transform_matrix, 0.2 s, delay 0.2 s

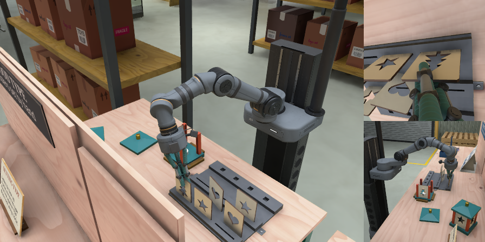R 659 77 104, -1 38 -93, 50 -80 -33, 9. Base. Camera 1196 726 914, -53 -65 -54, -76 64 -3
matrix: 0.866 0.500 -0.011 0.659 0.466 -0.800 0.378 0.077 0.180 -0.332 -0.926 0.104; gripper: 0.009
base: 0.000 0.000 0.000

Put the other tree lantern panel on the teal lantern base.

matrix: 0.896 0.444 0.011 0.645 0.411 -0.839 0.357 0.063 0.167 -0.316 -0.934 0.150; gripper: 0.000
